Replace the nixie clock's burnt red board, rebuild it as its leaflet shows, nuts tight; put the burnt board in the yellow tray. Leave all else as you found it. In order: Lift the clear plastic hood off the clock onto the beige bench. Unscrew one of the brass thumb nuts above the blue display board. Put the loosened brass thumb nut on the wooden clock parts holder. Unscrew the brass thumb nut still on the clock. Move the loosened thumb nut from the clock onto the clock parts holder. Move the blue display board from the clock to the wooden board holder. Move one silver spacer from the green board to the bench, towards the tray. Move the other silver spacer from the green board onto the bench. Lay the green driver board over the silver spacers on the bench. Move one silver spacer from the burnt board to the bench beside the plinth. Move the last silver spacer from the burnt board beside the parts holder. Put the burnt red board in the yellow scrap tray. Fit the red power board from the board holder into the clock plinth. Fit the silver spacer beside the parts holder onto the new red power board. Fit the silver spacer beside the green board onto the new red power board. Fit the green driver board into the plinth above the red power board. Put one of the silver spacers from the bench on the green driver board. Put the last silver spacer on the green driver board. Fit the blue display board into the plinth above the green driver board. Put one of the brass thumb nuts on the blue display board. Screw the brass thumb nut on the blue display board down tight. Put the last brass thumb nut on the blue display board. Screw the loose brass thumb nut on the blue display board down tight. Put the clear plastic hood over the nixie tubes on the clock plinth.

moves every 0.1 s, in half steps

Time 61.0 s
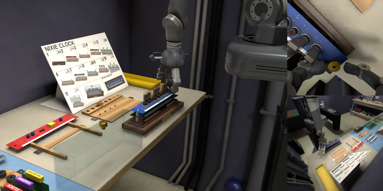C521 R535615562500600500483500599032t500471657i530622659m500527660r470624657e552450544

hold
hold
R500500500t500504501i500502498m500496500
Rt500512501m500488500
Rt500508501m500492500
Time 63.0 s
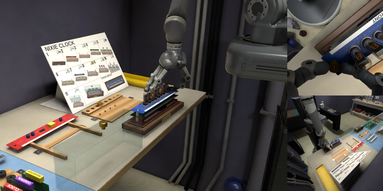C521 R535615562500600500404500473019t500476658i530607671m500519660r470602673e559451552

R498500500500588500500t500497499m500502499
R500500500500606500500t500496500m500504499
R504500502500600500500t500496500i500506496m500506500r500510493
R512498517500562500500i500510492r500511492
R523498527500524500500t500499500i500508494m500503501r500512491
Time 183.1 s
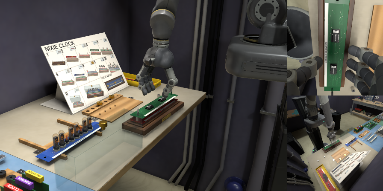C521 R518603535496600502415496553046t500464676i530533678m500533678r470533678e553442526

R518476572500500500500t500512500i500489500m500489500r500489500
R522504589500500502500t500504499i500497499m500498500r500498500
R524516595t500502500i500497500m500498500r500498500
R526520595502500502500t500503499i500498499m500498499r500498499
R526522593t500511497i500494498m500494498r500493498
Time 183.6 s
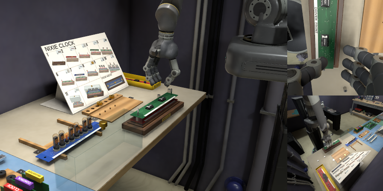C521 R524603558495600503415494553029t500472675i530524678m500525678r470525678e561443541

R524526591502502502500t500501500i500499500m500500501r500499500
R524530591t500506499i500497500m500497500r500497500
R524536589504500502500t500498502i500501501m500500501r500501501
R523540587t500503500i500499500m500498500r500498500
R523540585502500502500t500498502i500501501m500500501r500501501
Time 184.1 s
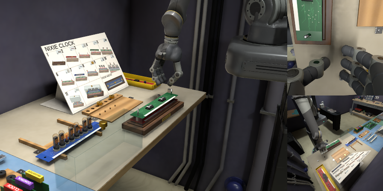C521 R530613583493600504416492553021t500478675i530521677m500522678r470522678e566452559

R523540587502500502500t500498501
R523540587504500502500
R521538581504500502500
R517530566
R513520548
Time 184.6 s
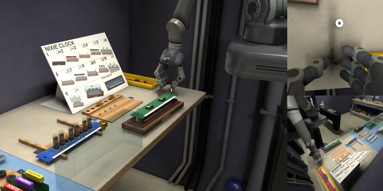C521 R536623606492600505416490553023t500476676i530522678m500522679r470522678e573465575

R508510523
R501502506
hold
hold
R500514500
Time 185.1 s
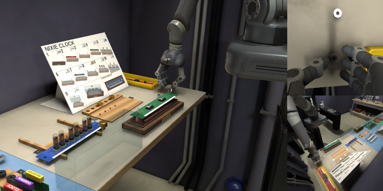C521 R537625609491599505416490553023t500476676i530522678m500522679r470522678e574466576

R500526498
R500526498
R500518500
R500510500
hold
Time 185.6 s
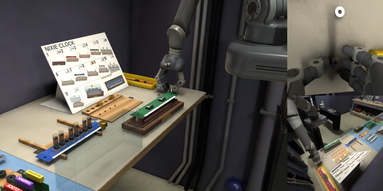C521 R537630609492599505416490553023t500476676i530522678m500522679r470522678e571470578

hold
Rt500505500i500494500m500494500r500494500
hold
Rt500505500i500494500m500494500r500494500
Rt500501499i500499499m500498499r500499499
Rt500504499i500498499m500497499r500498499
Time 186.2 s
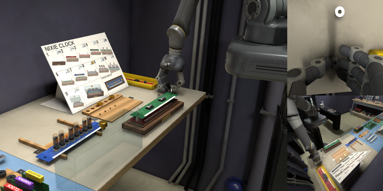C521 R537630609492599506416490553014t500480676i530516678m500517679r470516678e571470578

hold
Rt500504499
Rr500499500
Ri500499500m500496499r500499500
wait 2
R500480498
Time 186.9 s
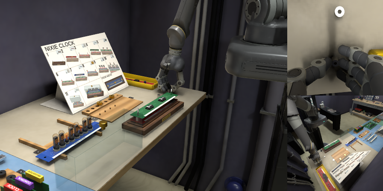C521 R537630609491599506416490553013t500481676i530515677m500517679r470515678e571471578

R499458490
R498448460
R498448427
R496454409
R497460403500500500500
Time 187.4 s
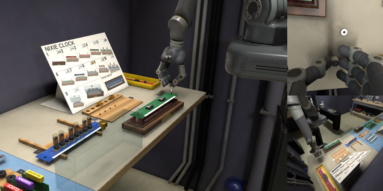C521 R537617595491599506416489553013t500481676i530515677m500517679r470514678e570457566

R497462401
R495462399
R497464403
R496470411
R498484431
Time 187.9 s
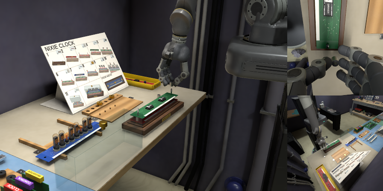C521 R536607568491599506416489553012t500481676i530515677m500517679r470514678e565444546

R499496456
R498502478
hold
hold
hold
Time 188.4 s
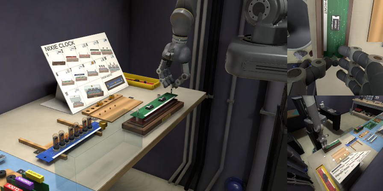C521 R535607562491599506416489553012t500481676i530515677m500517679r470514678e563443542

R500502500
R500506500
R500506502
R500506502
R500506500
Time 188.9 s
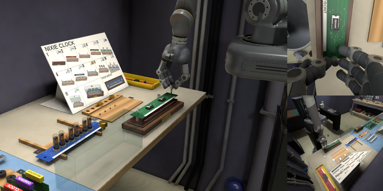C521 R535608562491599506416489553012t500481676i530515677m500517679r470514678e562444543

R500506498
hold
hold
hold
R500514500
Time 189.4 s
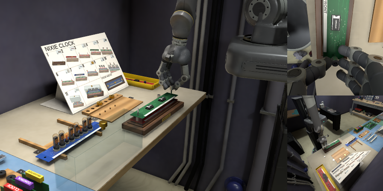C521 R535609562491599506416489553012t500481676i530515677m500517679r470514678e561444543

R500526500
R498526500
R500520500
Rt500501500m500499500
R500502500t500499500i500501500m500501500r500501500
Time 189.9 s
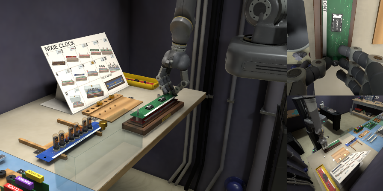C521 R535614562491599506416489553013t500481676i530515677m500518679r470514678e556449546

Rt500498500i500503500m500502500r500503500
Rt500496500i500504500m500503500r500504500
Rt500495500i500505500m500504500r500505500
Ri500505500m500504499r500505500
hold
